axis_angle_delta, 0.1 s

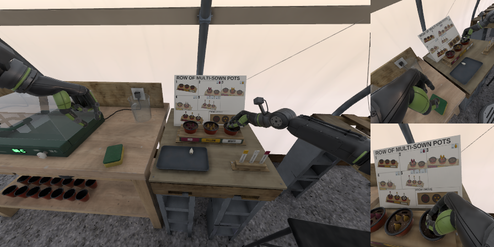R 635 -199 85, 14 69 -71, 98 -18 2, 3, tips 16 33 124, 16 57 126, 6 44 68, -10 41 61, -22 40 55. L 403 305 253, -10 -24 -97, -94 34 1, 12, tips 15 -28 124, 15 -66 125, 6 -43 75, -10 -40 66, -21 -39 60. Base. Camera 112 4 459, 81 5 -58, 6 -100 0

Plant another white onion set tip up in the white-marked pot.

right position: 0.0 0.0 0.0; gripper: 0.0; thumb: 0.0 0.2 0.0; index: 0.0 -0.3 -0.1; middle: 0.0 0.0 0.1; ring: 0.0 0.0 0.1; little: 0.0 0.0 0.0
left position: 0.0 0.0 0.0; gripper: 1.2; thumb: 0.0 0.0 0.0; index: -0.1 0.0 0.0; middle: 0.0 0.0 0.0; ring: 0.0 0.0 0.0; little: 0.1 0.0 0.0
base: 0.0 0.0 0.0
